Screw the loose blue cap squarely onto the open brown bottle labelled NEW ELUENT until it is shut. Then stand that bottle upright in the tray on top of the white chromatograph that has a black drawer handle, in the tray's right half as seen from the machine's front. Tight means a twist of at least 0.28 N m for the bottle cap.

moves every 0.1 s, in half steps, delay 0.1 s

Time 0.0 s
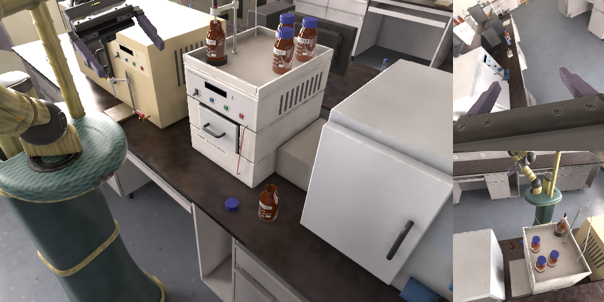C540 R459559381561546435423513437110e396541347

hold
R502504501500498500500
R505510506499496502500e492496504
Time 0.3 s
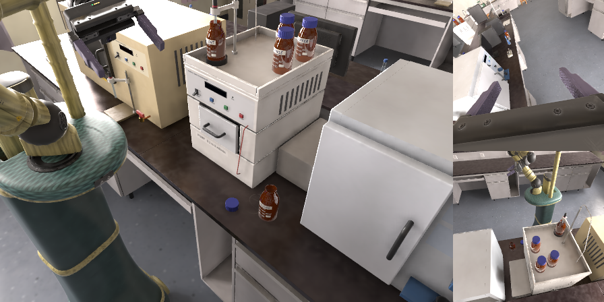C540 R460560381561546436424513437110e396541347

R514522512498492506500e486488510
R520536521496486509500e485486512
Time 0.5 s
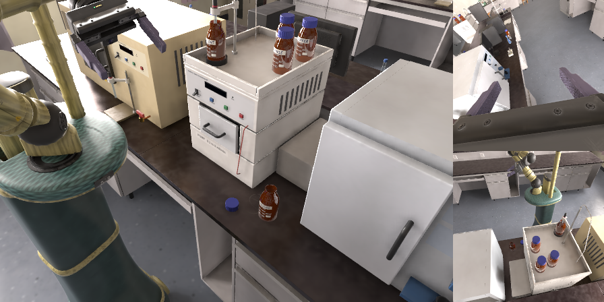C540 R461562382562547437425511435110e395540348

R530552527495480511500e482482519
R538566533493474514500e482478526
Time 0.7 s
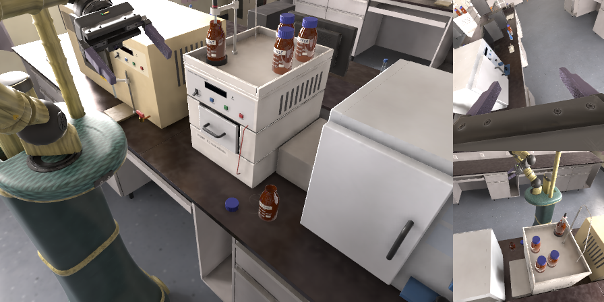C540 R464567385564548441430507429110e393538350

R544578539492468516500e508486520
R549588545490464518500e541498511
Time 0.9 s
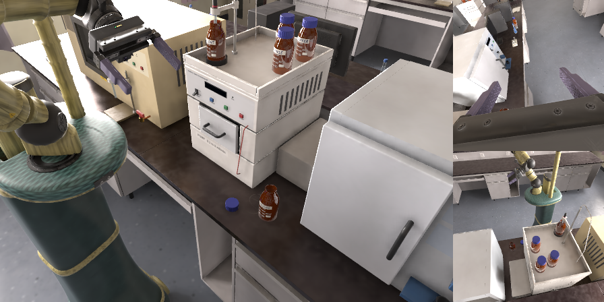C540 R469576389568550446438500422110e393536353

R552592548489462519500e559504509
R554592549488462518500e568506510
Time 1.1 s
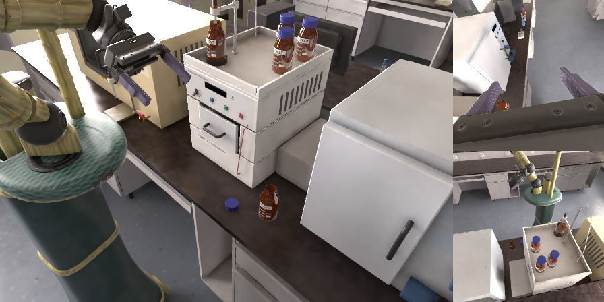C540 R475586394571553454449493414110e400536354

R551592549488462518500
R551590549486460517500
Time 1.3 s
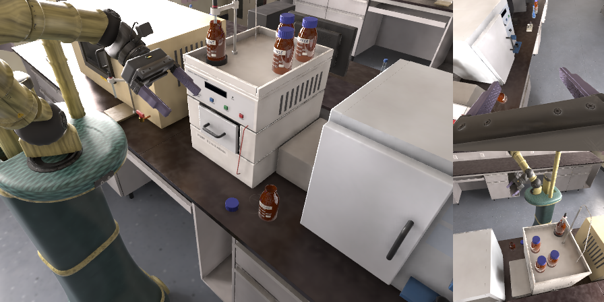C540 R481596400573556461462485409110e407537356

R550590548486460517500
R545590548486460517500e586536505
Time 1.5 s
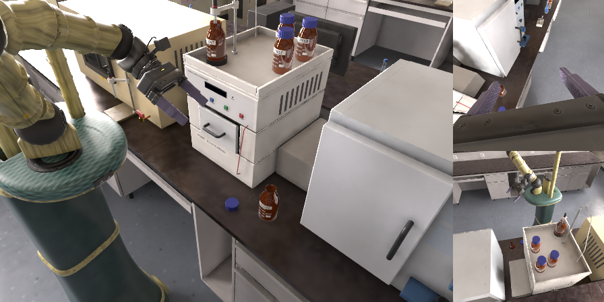C540 R486606405575558469478478405110e416539357

R541586547485460519500e584542501
R536584544484460520500e578544502
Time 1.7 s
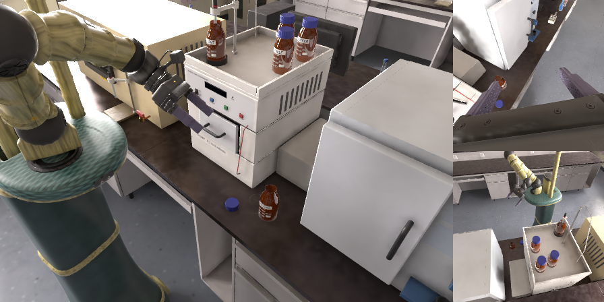C540 R492618411574563478498469405110e425543358

R528578541483460522500e565542503
R520574538482460524500e557540505
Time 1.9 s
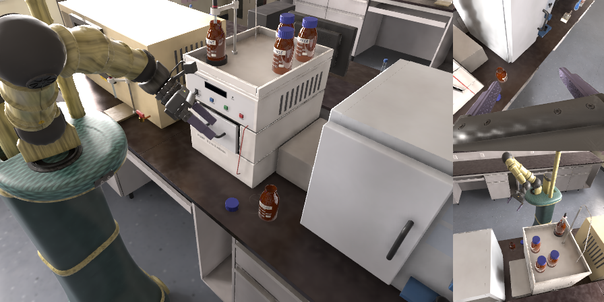C540 R495627415571568484515463408110e433548358

R516572537482460524500e552538506
R514570536482460524500e548536508
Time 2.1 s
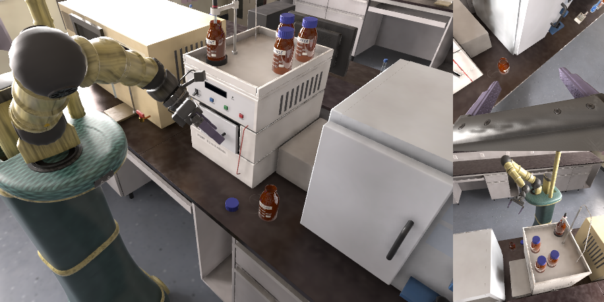C540 R496633418568572488528460413110e439552359

R512570535480458525500e545536511
R512568532480456525500
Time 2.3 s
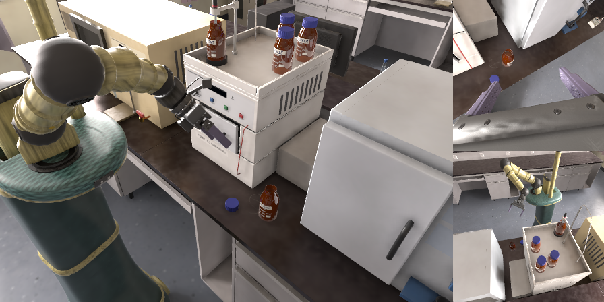C540 R497640422562578493545457422110e444556361

R512568532482456524500
R511570534483456522500
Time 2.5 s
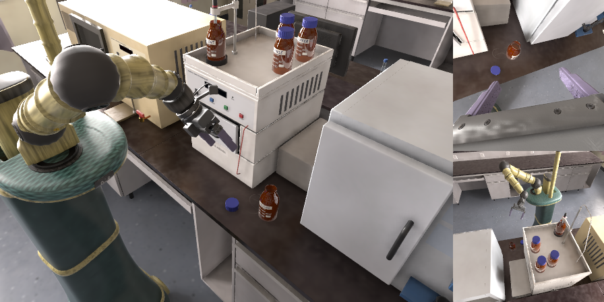C540 R499648426556583497561456434110e449559362

R511570534483454522500
R511568534483454522500
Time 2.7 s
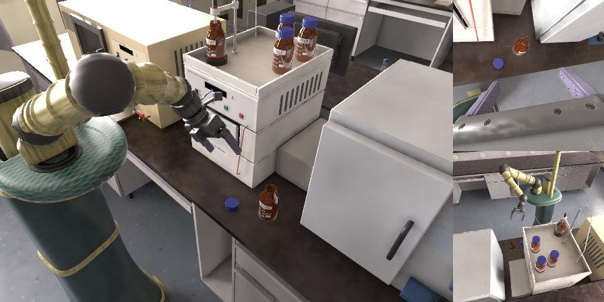C540 R500656429549587500575458448110e454563365

R511566534484454520500e545544523
R512568532484452520500
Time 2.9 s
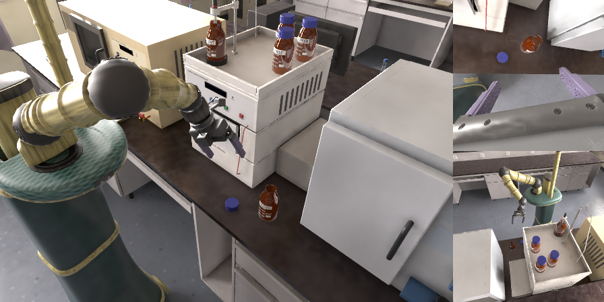C540 R502665434540592503588463469110e459568368

R513568531487452520500
R512568532487452520500
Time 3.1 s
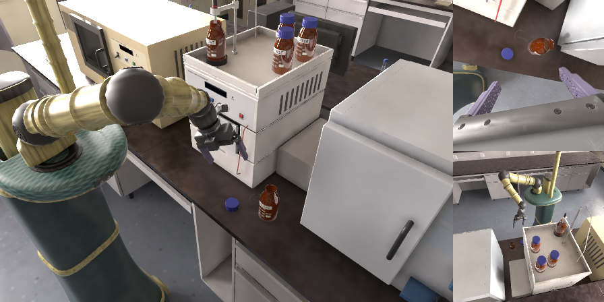C540 R503671436534594504593468483110e463573371

R509566533487450520500
R509566533487450520500
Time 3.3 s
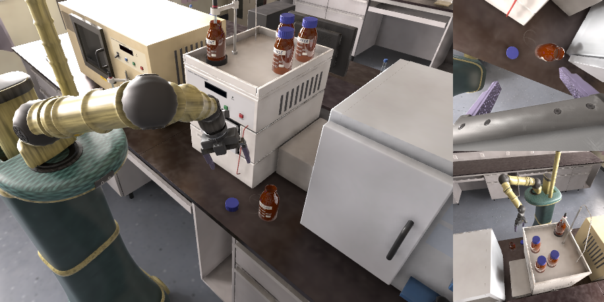C540 R505681440523597504597477507110e468579376

R505568528488452518500
R503572524490452518500e533572530
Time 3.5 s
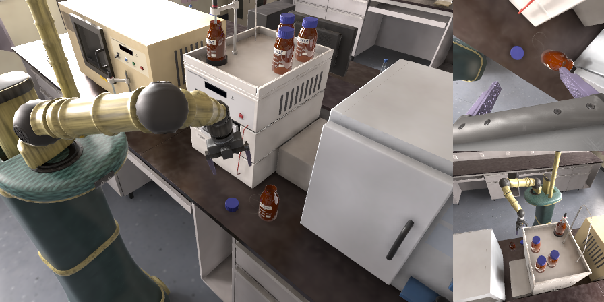C540 R505689443515599503595484526110e472585380

R505572521492454516500e528572526
R505570513492458516500
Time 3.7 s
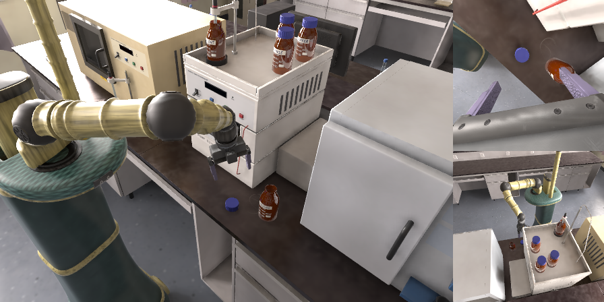C540 R506697445508600503590491542110e475593383

R500560510494466513500
R496550507496474509500
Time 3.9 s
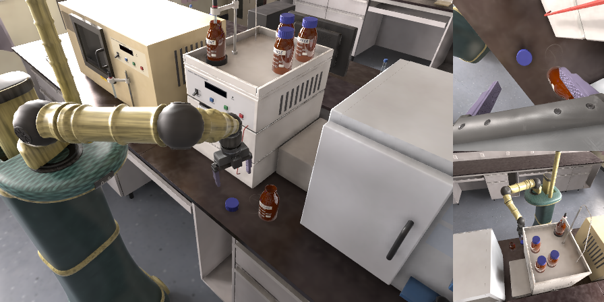C540 R505703447503600501585497553110e477599386

R498536499498482506500
R502524494499490504500
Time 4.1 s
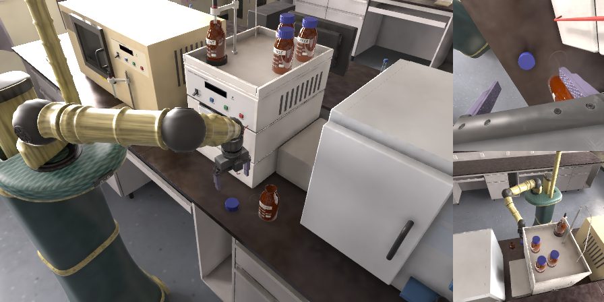C540 R505706447501600501582499557110e478603387

R503512495499496502500
hold
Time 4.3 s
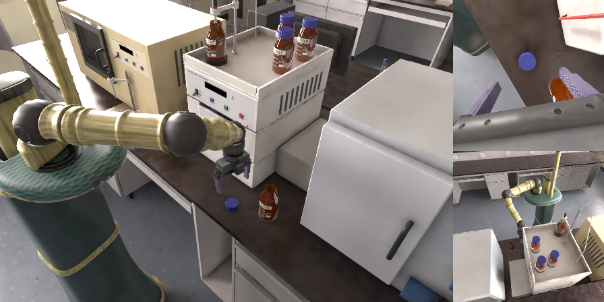C540 R505708446500600500581500558110e478605387

hold
R498498499500500500500
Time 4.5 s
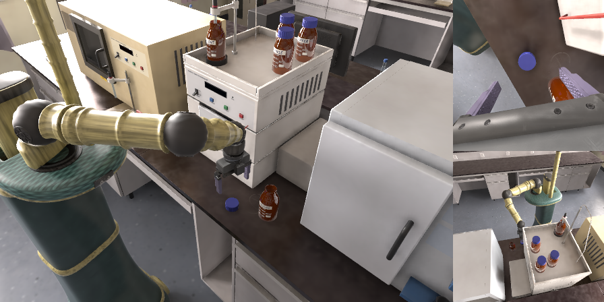C540 R505708446500600500581500558110e478605387

R498500499500500500470
R500502500500498500500
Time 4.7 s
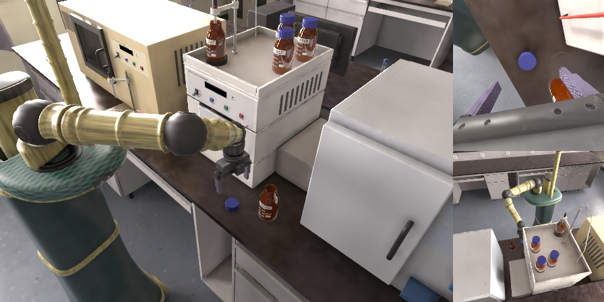C540 R505708446500600500581500558110e478605387

R499508502500494500500
R496518502500486500500
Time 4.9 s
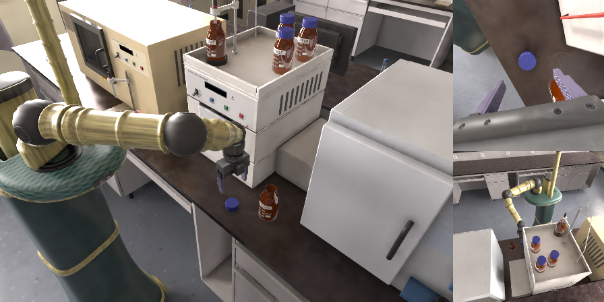C540 R505709446500600500580500560080e478605387

R496530502500476500500
R497540501500470500500
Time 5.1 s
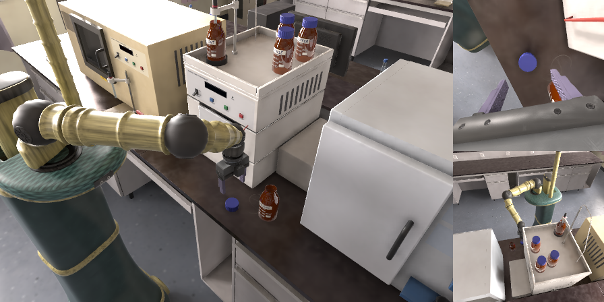C540 R505712446500600500574500567080e478608388

R496548502500466500500
R496550502500466500500
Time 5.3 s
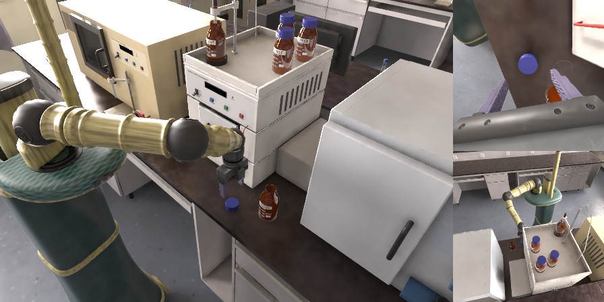C540 R504719446500600500563500578080e479612389

R496552502500468500500
R499550502500476500500
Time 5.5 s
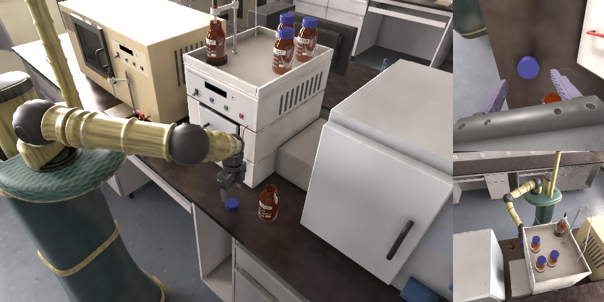C540 R504723446500600500556500583080e479616390

R497550501500484500500
R498546499
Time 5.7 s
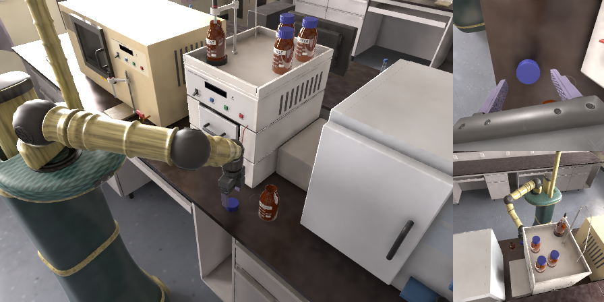C540 R504729446499600500550500587080e479620391

R500540500
R502530501
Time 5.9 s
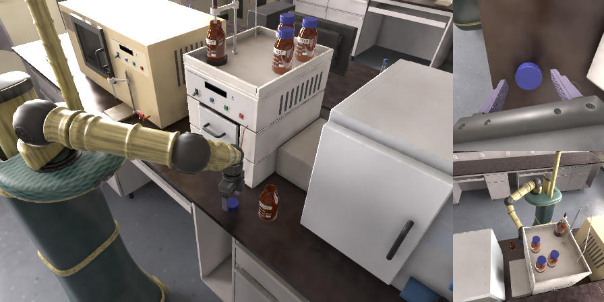C540 R504733446499600500549500587080e479624392

R499520502
R500510500
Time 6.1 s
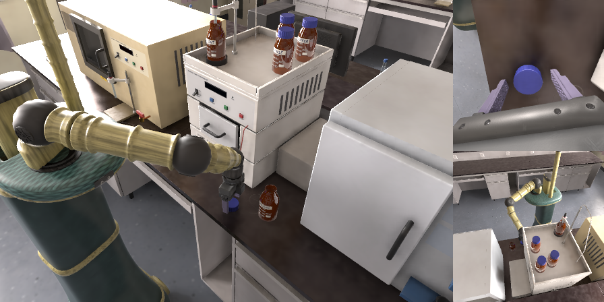C540 R504736447499600500550500587080e479626393

hold
R500500500
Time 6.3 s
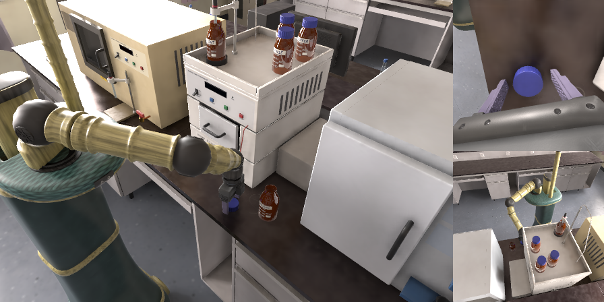C540 R504736447499600500550500587080e479626393

R498500499500498500460
R498500499500498500460
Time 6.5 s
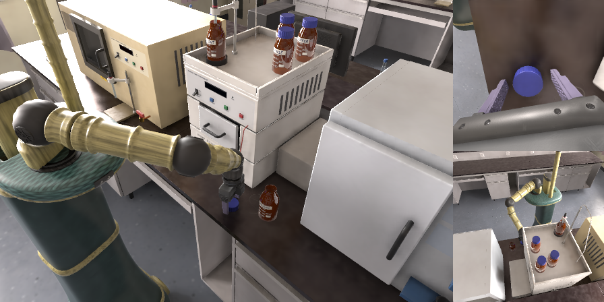C540 R504736447499600500549500587064e479626393

R500498500500500500460
R500498500500500500460
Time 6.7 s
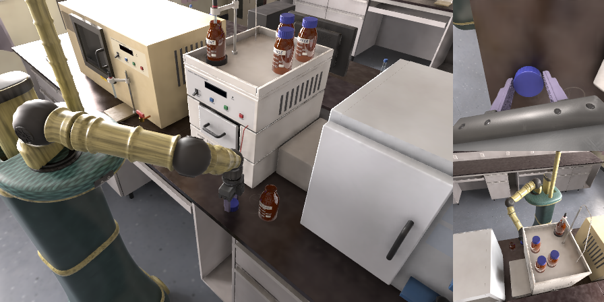C540 R504736447499600500549500587051e479626393

R500498500501500498490
R500500500500500500490
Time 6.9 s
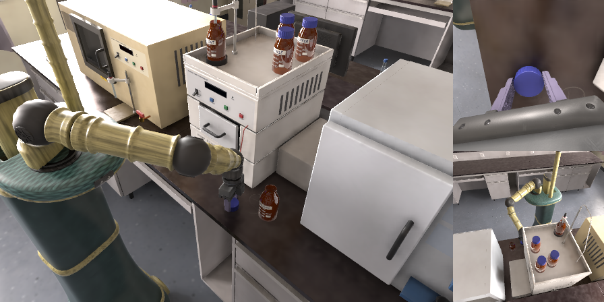C540 R504736447500600500549500587051e479626393

R500500500500500500490
hold
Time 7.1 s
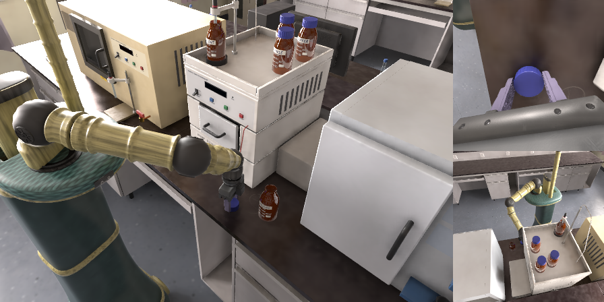C540 R504736447500600500549500587051e479626393

hold
hold
hold
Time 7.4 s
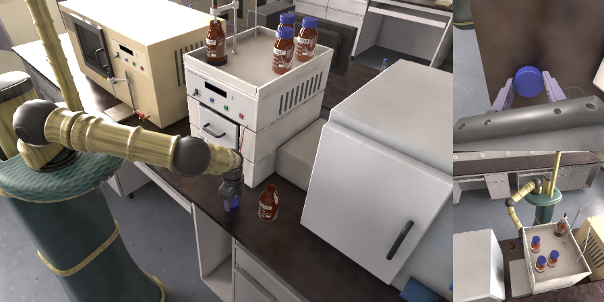C540 R504736447500600500549500587051e479626393

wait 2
R499498502
hold
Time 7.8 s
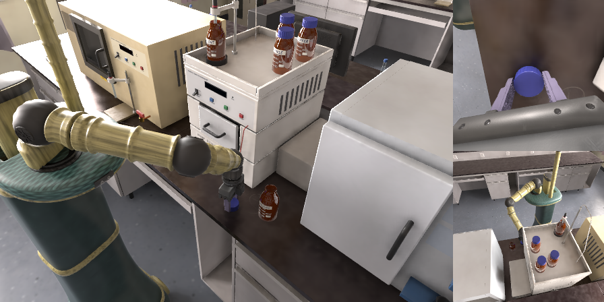C540 R504736447500600500549500587051e479626393

hold
R500498500
R498490499500494500500
